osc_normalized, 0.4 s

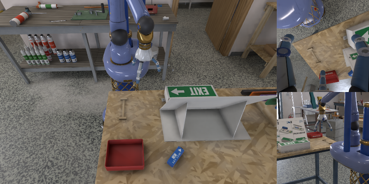R 342 129 176, -2 -2 -100, 82 57 -2, 142, tips 0 -88 143, 76 44 143, -76 44 144. Base. Camera 1011 53 691, -70 5 -71, 7 100 -1

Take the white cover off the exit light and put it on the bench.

[0.186, 0.543, -0.066, -0.011, -0.006, -0.361, -1.00, 0.000, 0.000, 0.000, 0.000, 0.000, 0.000, 0.000, 0.000, 0.000, 0.000, 0.000, 0.000]
